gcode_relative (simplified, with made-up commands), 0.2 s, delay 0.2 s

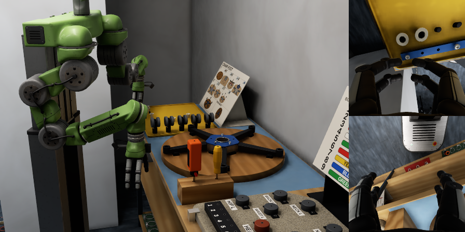R 266 -180 59, 0 0 -100, 0 100 0, 126, tips 18 -74 147, 18 74 147, -18 74 147, -18 -74 147. L 36 786 36, -9 -1 -100, 12 -99 0, 18, tips 19 17 131, 18 -17 131, -18 -17 131, -18 17 130. Base. Camera 629 -1594 782, -15 94 -32, 99 15 -1

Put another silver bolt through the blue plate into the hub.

T2 G91 G1 X-0.9 Y0.0 Z-6.6 A-0.1 B0.0 C-0.5 S17.8
